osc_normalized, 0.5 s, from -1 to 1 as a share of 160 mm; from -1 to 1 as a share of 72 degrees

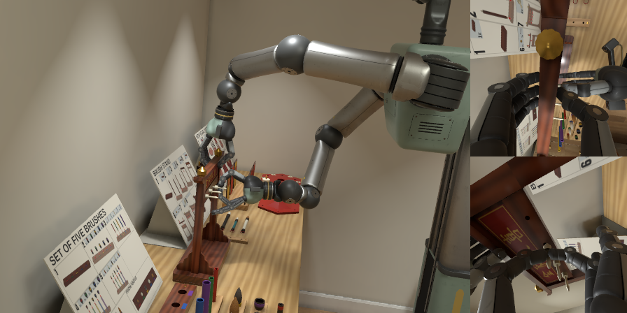R 614 -37 253, 98 22 -1, -9 34 -94, 0, tips 0 -11 127, 23 78 145, 0 7 129, -23 77 145. L 635 -64 329, 12 0 -99, -99 1 -12, 20, tips 0 19 144, 23 -19 146, 0 -19 147, -23 -19 147. Base. Camera 365 1404 743, 13 -96 -25, -98 -16 9

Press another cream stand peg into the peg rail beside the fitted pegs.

[0.000, 0.019, 0.002, 0.000, 0.000, 0.000, 1.00, 0.000, 0.000, 0.000, 0.000, 0.000, 0.000, 0.000, 0.000, 0.000, 0.000, 0.000, 0.000, 0.000, 0.000, 0.000, 0.000, 0.000, 0.000, 0.92, 0.000, 0.000, 0.000, 0.000, 0.000, 0.000, 0.000, 0.000, 0.000, 0.000, 0.000, 0.000, 0.000, 0.000, 0.000]
